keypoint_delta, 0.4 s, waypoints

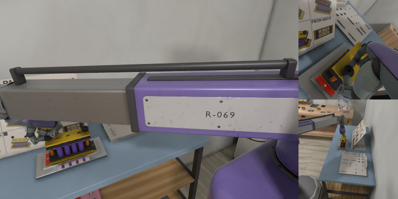R -350 393 506, 0 100 0, 74 0 67, 3, tips 17 30 104, 18 65 105, 7 32 69, -8 29 64, -17 31 56. Base. Camera 1317, 0 42 91, 100 0 0

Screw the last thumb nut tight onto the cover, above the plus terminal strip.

R499500499503501507500500495t500503498i501494497m500500500r500500499l500499502 B500500500
